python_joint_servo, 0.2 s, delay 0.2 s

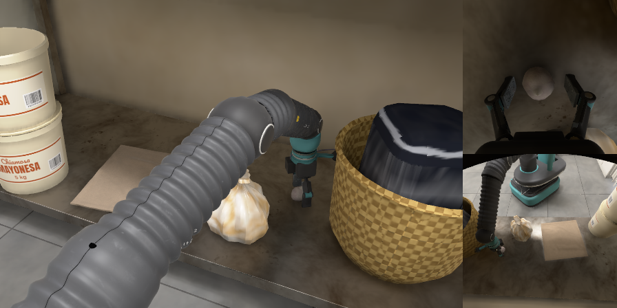R joints -35 74 46 -6 57 54, 709 432 171, 10 -3 -99, -28 -96 0, 79. Torso joints 20. Camera 156 -227 870, 36 74 -57, 91 -41 5
arm.servo_j([-0.612, 1.287, 0.803, -0.098, 0.989, 0.947])
arm.gripper.move(0.079)
torso.move(0.020)

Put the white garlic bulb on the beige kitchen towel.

arm.servo_j([-0.612, 1.290, 0.802, -0.098, 0.985, 0.947])
arm.gripper.move(0.040)
